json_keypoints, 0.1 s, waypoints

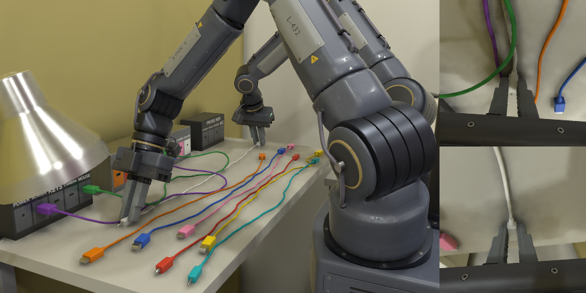R 493 -454 16, -3 -42 -91, 100 -6 0, 12. L 492 205 18, 6 42 -90, -99 13 0, 11. Base. Camera -4 818 345, 43 -87 -25, -89 -45 0
{"right": {"points": [496.4, -403.9, 124.7, 477.1, -453.3, 15.8, 509.3, -455.1, 15.7]}, "left": {"points": [485.2, 154.4, 126.4, 476.7, 207.2, 17.8, 507.4, 203.0, 17.8]}, "base": [0.0, 0.0, 0.000]}

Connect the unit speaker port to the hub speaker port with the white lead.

{"right": {"points": [496.2, -403.2, 124.7, 483.1, -453.0, 15.8, 503.1, -454.1, 15.8]}, "left": {"points": [484.1, 155.0, 122.8, 480.3, 206.9, 14.2, 500.2, 204.2, 14.1]}, "base": [-0.1, -0.1, 0.000]}
